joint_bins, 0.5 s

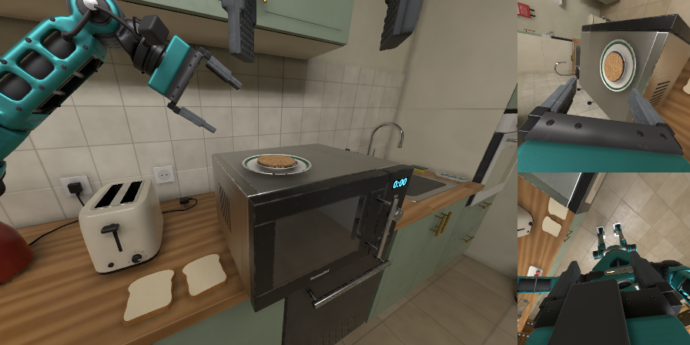R joints 164 -5 -115 58 -13 110 -120, 279 50 489, 0 0 -100, 0 -100 0, 94. L joints 115 65 -68 96 -65 78 -94, 465 238 445, 55 -61 -57, -39 42 -82, 94. Torso joints 223. Camera 127 32 438, 88 32 -34, 34 -94 0

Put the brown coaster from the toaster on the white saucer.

done
